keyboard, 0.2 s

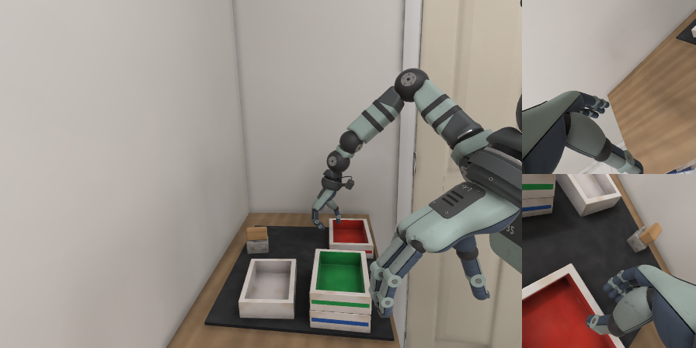R 189 458 1029, 34 94 -1, -94 34 0, 40, tips 13 13 105, 17 66 105, 3 65 105, -11 66 102. L 154 217 305, 0 100 0, 100 0 -3, 81, tips 13 10 103, 18 -89 104, 3 -89 105, -11 -90 102. Base. Camera 547, -2 26 96, 100 7 0

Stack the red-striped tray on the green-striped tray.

R> d6 f5 w17 x1
